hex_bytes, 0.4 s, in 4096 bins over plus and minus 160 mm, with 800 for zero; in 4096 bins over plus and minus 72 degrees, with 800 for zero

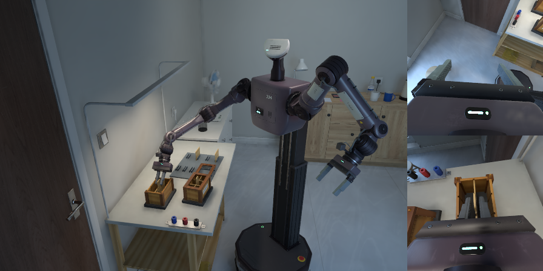R -300 942 1450, -20 67 -72, -96 0 27, 18. L 462 678 984, -66 73 -17, -17 8 98, 110. Base. Camera 1055, -2 41 91, 100 4 0

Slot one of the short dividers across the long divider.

91C7FC6F5800800800D59800800800800800800000800800800
